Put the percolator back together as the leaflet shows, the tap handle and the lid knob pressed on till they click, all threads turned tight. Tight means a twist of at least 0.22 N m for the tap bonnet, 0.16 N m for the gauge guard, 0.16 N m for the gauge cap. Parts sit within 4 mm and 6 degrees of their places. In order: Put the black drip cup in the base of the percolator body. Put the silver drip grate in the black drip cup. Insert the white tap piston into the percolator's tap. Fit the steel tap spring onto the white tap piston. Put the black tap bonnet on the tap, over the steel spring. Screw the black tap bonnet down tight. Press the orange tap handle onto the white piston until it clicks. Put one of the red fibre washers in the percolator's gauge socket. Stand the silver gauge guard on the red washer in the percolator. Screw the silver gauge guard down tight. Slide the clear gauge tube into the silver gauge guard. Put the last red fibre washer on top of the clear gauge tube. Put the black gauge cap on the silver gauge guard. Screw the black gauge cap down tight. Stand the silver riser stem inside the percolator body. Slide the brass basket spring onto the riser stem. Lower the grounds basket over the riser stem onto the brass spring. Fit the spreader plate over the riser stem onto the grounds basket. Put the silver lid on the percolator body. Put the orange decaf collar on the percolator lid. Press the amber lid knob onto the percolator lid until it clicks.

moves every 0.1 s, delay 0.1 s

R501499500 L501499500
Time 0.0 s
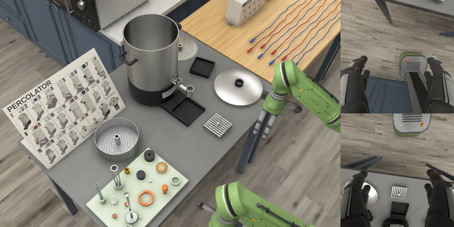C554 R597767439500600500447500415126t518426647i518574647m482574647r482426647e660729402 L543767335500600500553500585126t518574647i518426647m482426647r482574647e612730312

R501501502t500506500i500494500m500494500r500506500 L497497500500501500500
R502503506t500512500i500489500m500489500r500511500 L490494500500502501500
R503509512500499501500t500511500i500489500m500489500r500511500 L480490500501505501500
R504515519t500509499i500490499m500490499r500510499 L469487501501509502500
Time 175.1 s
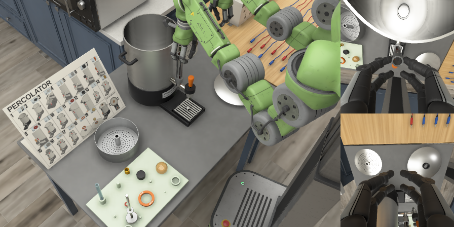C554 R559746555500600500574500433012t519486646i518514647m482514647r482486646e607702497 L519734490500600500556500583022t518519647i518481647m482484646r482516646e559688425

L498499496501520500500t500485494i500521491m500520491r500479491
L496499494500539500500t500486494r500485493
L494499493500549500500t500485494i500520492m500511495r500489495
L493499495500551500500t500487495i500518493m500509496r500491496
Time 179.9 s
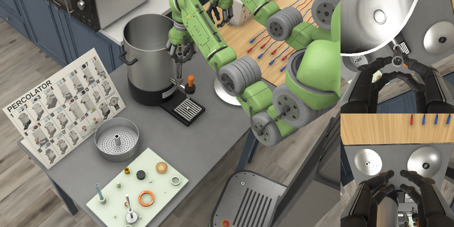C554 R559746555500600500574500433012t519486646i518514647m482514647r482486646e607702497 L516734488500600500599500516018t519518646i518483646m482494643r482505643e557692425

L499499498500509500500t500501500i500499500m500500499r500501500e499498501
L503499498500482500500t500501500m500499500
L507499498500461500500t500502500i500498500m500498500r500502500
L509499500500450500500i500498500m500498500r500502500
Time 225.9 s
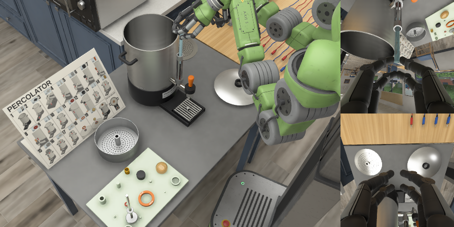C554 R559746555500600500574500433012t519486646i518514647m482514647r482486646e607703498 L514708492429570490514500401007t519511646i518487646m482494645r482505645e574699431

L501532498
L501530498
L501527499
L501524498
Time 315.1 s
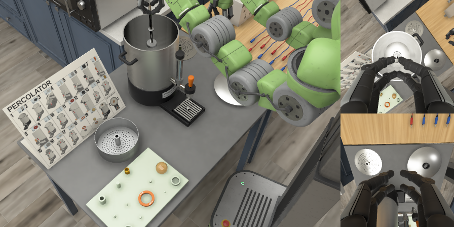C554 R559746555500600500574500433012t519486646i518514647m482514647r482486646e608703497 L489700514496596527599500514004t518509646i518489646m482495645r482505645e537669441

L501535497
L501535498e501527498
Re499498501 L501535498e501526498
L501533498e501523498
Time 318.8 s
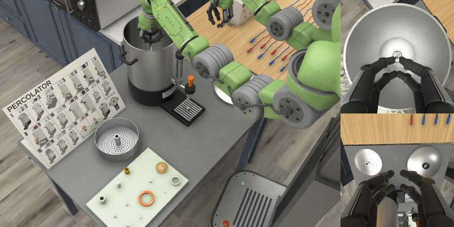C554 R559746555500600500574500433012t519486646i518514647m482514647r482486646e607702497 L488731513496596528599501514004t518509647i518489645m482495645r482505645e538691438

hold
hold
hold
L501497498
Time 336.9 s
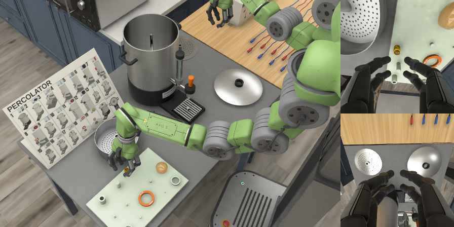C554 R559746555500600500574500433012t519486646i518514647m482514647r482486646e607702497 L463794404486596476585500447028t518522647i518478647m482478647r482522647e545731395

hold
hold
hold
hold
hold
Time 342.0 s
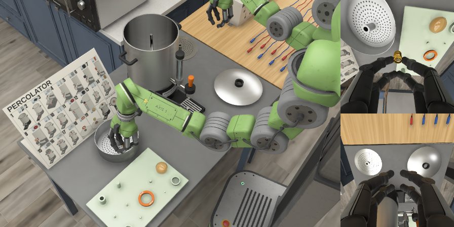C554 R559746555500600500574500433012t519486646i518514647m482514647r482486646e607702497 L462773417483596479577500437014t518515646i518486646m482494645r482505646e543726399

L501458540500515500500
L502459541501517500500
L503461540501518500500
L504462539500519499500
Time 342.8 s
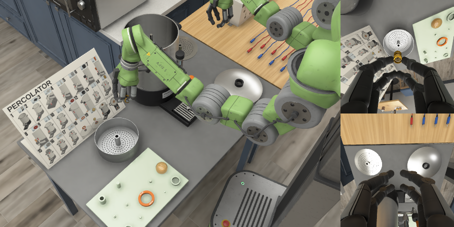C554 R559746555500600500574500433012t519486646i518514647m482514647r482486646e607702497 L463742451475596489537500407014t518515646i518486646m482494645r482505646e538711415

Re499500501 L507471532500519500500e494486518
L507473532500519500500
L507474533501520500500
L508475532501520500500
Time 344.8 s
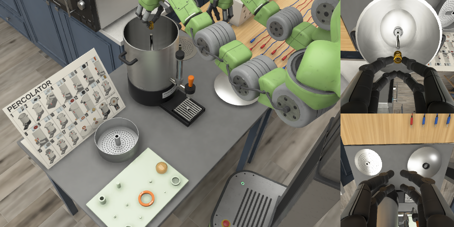C554 R559746555500600500574500433012t519486646i518514647m482514647r482486646e608702497 L485716521480596518433500425014t518515646i518486646m482494645r482505646e540678448

hold
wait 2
L501499497
L501499496t500490496i500512495
hold
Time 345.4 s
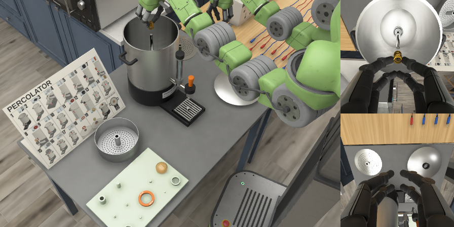C554 R559746555500600500574500433012t519486646i518514647m482514647r482486646e608702497 L485716521480596518433500425014t518515646i518486646m482494645r482505646e540679448

hold
hold
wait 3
L501500498
L501502498500501501500
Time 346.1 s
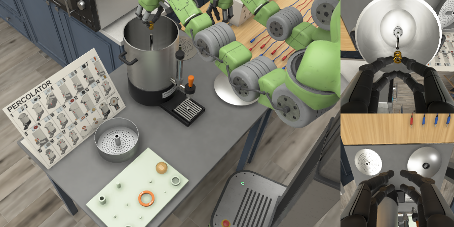C554 R559746555500600500574500433012t519486646i518514647m482514647r482486646e608702497 L485716521480596518433500425014t518515646i518485646m482494645r482505646e540679448

L501504498
L501505498
L501505498
L501505498
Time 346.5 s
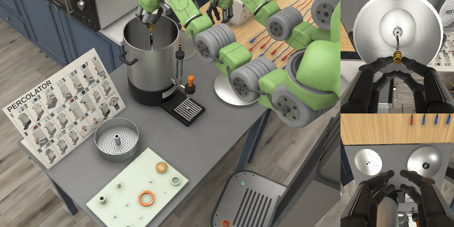C554 R559746555500600500574500433012t519486646i518514647m482514647r482486646e608702497 L485718521479596518433500426014t518515646i518485646m482494645r482505646e540680448

L501505498
L501505498
L501505498
L501505498
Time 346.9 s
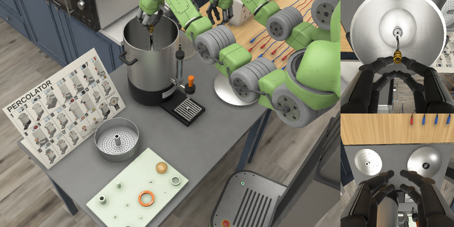C554 R559746555500600500574500433012t519486646i518514647m482514647r482486646e608702497 L485720521479596518433500426014t518515646i518485646m482494645r482505646e540682448

L501505498
L501505498
L501505498
L501505497
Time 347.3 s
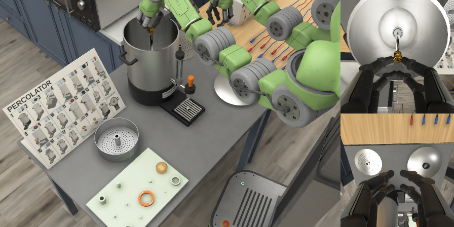C554 R559746555500600500574500433012t519486646i518514647m482514647r482486646e608702497 L485723521479596519433500426014t518515646i518485646m482494645r482505646e540683448

L501505497
L501504498
hold
hold
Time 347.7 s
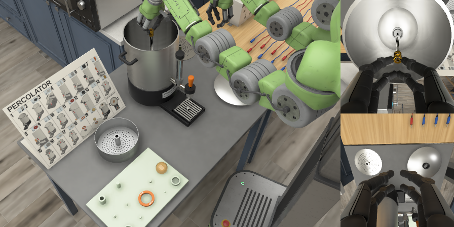C554 R559746555500600500574500433012t519486646i518514647m482514647r482486646e608702497 L485725521479596518433500426014t518515646i518485646m482494645r482505646e540685447

hold
L501507498
L501516498
L501525497
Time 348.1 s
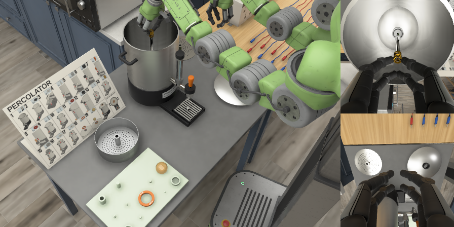C554 R559746555500600500574500433012t519486646i518514647m482514647r482486646e608702497 L485727521479596519433500426014t518515646i518485646m482494645r482505646e540685447

L501528497
L501531497
L501531498
L501530498
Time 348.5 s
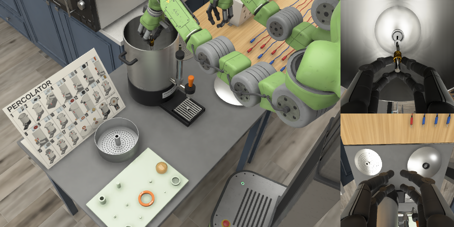C554 R559746555500600500574500433012t519486646i518514647m482514647r482486646e608702497 L485739521479596518433500426014t518515646i518485646m482494645r482505646e541691446

L501525498
L501518498
L501512498
L501506498
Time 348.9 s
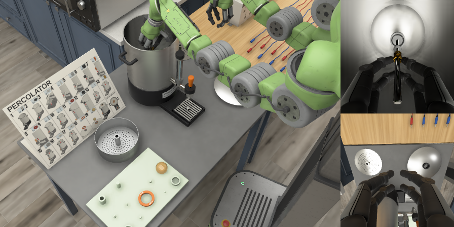C554 R559746555500600500574500433012t519486646i518514647m482514647r482486646e608702497 L485749521479596518433500426014t518515646i518485646m482494645r482505646e542695445

hold
hold
hold
Lt500495498i500506498m500506497r500494497
Lt500501500i500501500m500501500r500499500
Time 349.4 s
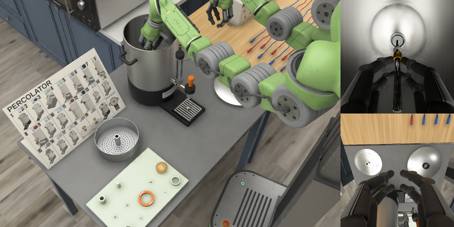C554 R559746555500600500574500433012t519486646i518514647m482514647r482486646e608702497 L485750521479596519433500426014t518515646i518485646m482494645r482505646e542695445

Li500499500m500499500r500501500
Lt500502500i500499500m500498500r500502500
Lt500502500i500498500m500498500r500502500
Lt500503500i500497500m500497500r500503500
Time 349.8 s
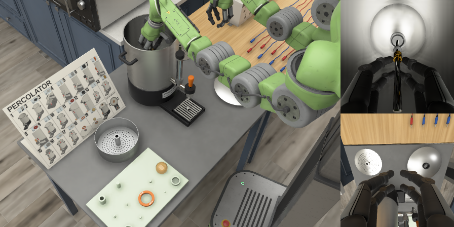C554 R559746555500600500574500433012t519486646i518514647m482514647r482486646e608702497 L485750521479596519433500426018t518517646i518483647m482492646r482507646e542695445

Lt500505500i500495500m500490500r500510500
Lt500503500i500497499m500490500r500512500
Lt501500500
Lt500499500m500495501
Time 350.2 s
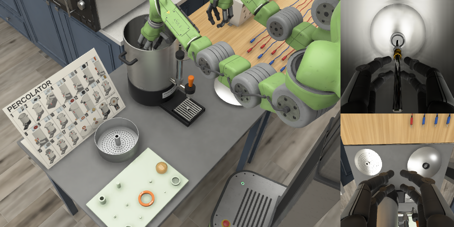C554 R559746555500600500574500433012t519486646i518514647m482514647r482486646e608702497 L485750521479596519433500426026t518522646i518479646m482483646r482517646e542695445

Lt500499500
hold
hold
L501490498i500500501
L501480498
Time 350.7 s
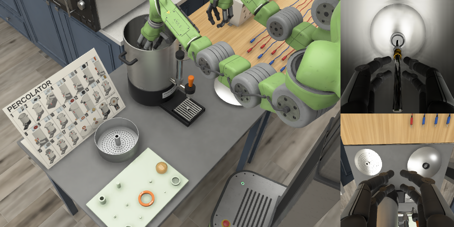C554 R559746555500600500574500433012t519486646i518514647m482514647r482486646e608702497 L485750521479596518433500426025t518521646i518479646m482480647r482520646e542695445

L501472498
L501471498
L501469498
L501469498
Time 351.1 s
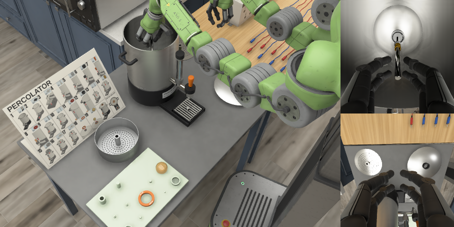C554 R559746555500600500574500433012t519486646i518514647m482514647r482486646e608702497 L485739521479596519433500426025t518521646i518479647m482480647r482520646e541692446

L501469498
L500470497
L500474494
L498479490t500503500i500497500m500497500r500504500
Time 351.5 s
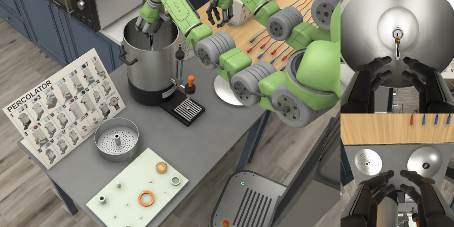C554 R559746555500600500574500433012t519486646i518514647m482514647r482486646e608702497 L485727521479596519433500426025t518521646i518479647m482480647r482520646e541686447

L495481479500499500500t500505500i500495500m500494500r500506500
L490482467
L487485456500497500500t500503500
L484488449500496500500
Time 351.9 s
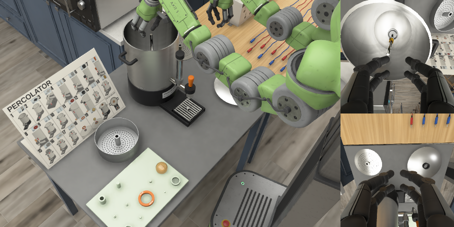C554 R559746555500600500574500433012t519486646i518514647m482514647r482486646e608702497 L482720512479596519433500425034t518525646i518475647m482475647r482525646e539687443

L483493445501494500500
L482498445501492501500
L482508447500490501500
L482517450500488502500
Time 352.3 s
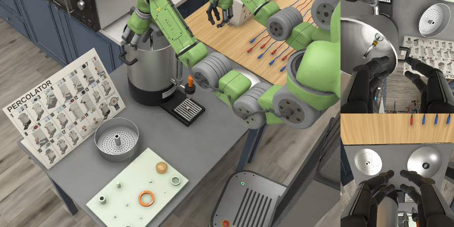C554 R559746555500600500574500433012t519486646i518514647m482514647r482486646e608702497 L474718490475595519441500419036t518526646i518474647m482474647r482526646e538695432

L482528455501487502500
L483536460501487502500
L484542465501488502500
L485545469501489503500
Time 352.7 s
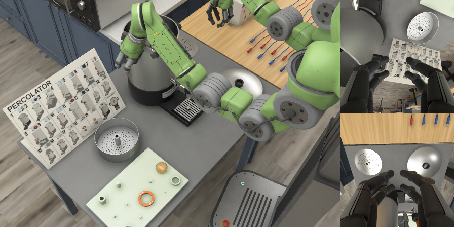C554 R559746555500600500574500433012t519486646i518514647m482514647r482486646e608702497 L467730473470594515456500410036t518526646i518474647m482474647r482526646e538706421

L486547472501489503500
L487548473501490503500
L486548474501491503500
L486548474500493503500
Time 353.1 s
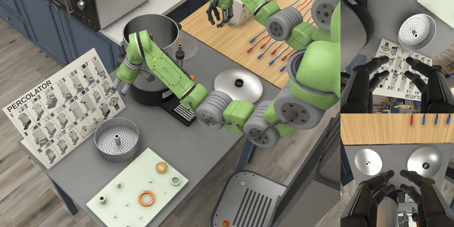C554 R559746555500600500574500433012t519486646i518514647m482514647r482486646e608702497 L461749462465593512470501405036t518526646i518474647m482474647r482526646e541718413

L485547473500494503500
L485546472501495502500
L485547471501496502500
L486546473
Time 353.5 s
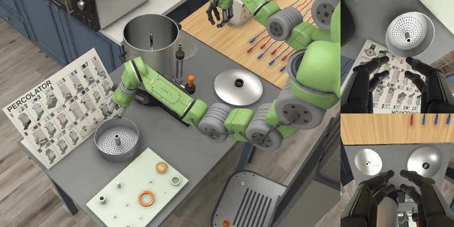C554 R559746555500600500574500433012t519486646i518514647m482514647r482486646e608702497 L454769451462592509478500403036t518526646i518474647m482474647r482526646e543725407

L489544478500499501500
L492539484
L496531490
L499521495
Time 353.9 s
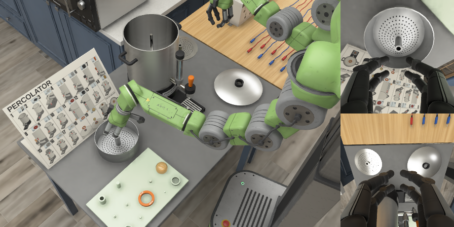C554 R559746555500600500574500433012t519486646i518514647m482514647r482486646e608702497 L450786443461592508479500402036t518526646i518474647m482474647r482526646e543729403

L501510499
hold
hold
hold
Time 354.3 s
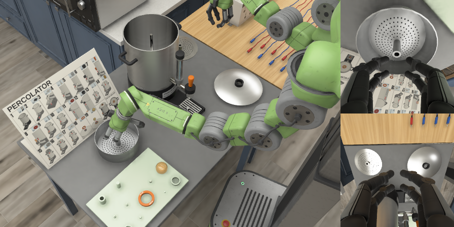C554 R559746555500600500574500433012t519486646i518514647m482514647r482486646e607702497 L450790442461592508479500402036t518526646i518474647m482474647r482526646e544730402

hold
hold
L500499500
L500499501
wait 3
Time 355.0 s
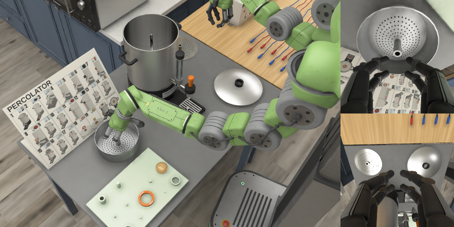C554 R559746555500600500574500433012t519486646i518514647m482514647r482486646e607702497 L449790443461592508479500402036t518526646i518474647m482474647r482526646e543730403

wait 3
L500507499
L500514498500500501500
L501517498
L501514499
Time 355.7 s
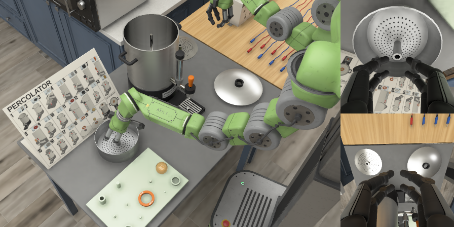C554 R559746555500600500574500433012t519486646i518514647m482514647r482486646e607702497 L449794442460591508479500402036t518526646i518474647m482474647r482526646e543730403

L501508499
hold
hold
hold
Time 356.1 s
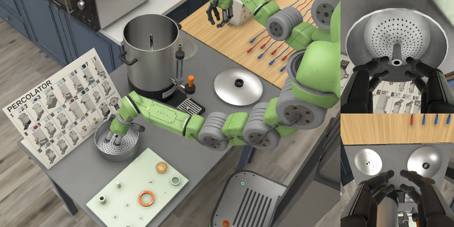C554 R559746555500600500574500433012t519486646i518514647m482514647r482486646e607702497 L449797442460591508479500402036t518526646i518474647m482474647r482526646e543731403

Lt500498500i500504500m500503500r500498500
Lt500495500i500506500m500505500r500496500
Lm500505500r500496500
Lt500496500i500506500m500505500r500496500
Lt500496500i500506500m500505500r500496500
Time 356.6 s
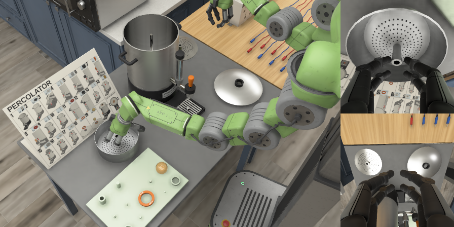C554 R559746555500600500574500433012t519486646i518514647m482514647r482486646e607702497 L449797442460591508479500402026t518522646i518480647m482478647r482522646e543731403

Lt500496500i500506500m500505500r500496500
Lt500496500i500501499m500505500r500496500
Lt500496500m500505500r500496500
Lt500501500m500505500r500496500
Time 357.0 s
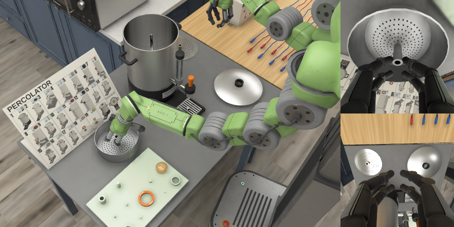C554 R559746555500600500574500433012t519486646i518514647m482514647r482486646e607702497 L449797442460591508479500402019t518518647i518483647m482484647r482518646e543731403

Lt500501500m500505500r500496500
L501499500m500505500r500496500
Lm500506500r500496500
Lm500506500r500496500
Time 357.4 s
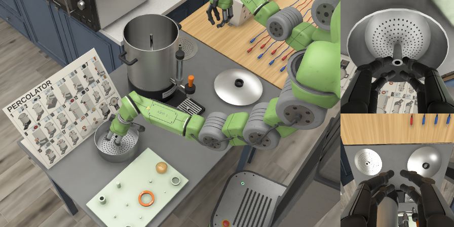C554 R559746555500600500574500433012t519486646i518514647m482514647r482486646e607702497 L449797442460591508479500402020t518518647i518482646m482490647r482513646e543731403

Lm500505500r500495500
Lr500495500
Lr500495500
Lr500495500
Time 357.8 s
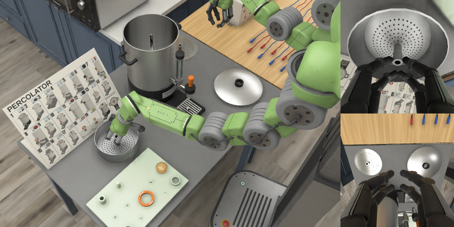C554 R559746555500600500574500433012t519486646i518514647m482514647r482486646e607702497 L449797442460591508479500402020t518518647i518482646m482494647r482508647e543731403

Lt500494498i500508498m500510496r500492497
Lt500488496i500516494m500518491r500485492
Lt500484494i500521491m500524487r500479488
hold
Lt500485494i500520491
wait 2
L501489499
L501477500
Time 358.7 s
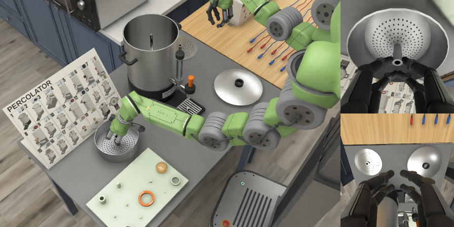C554 R559746555500600500574500433012t519486646i518514647m482514647r482486646e607702497 L449797442460591508479500402015t518516646i518485646m482496647r482506646e543731403

L502462502
L506452503
L510445505
L513442507
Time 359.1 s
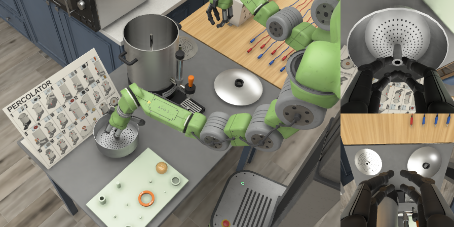C554 R559746555500600500574500433012t519486646i518514647m482514647r482486646e608702497 L450785443460591509479500402015t518515646i518485646m482496647r482506646e545730402

L515442509
L516442511
L518443512
L518444513
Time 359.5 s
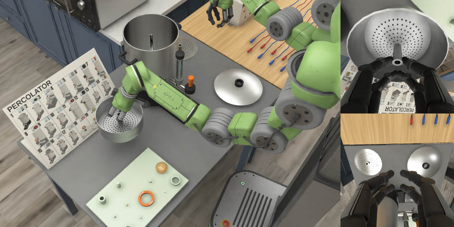C554 R559746555500600500574500433012t519486646i518514647m482514647r482486646e607702497 L456762447459591509479500402015t518515646i518485646m482496647r482506646e546726404

L518443514
L518443514
L518444515
L518444518
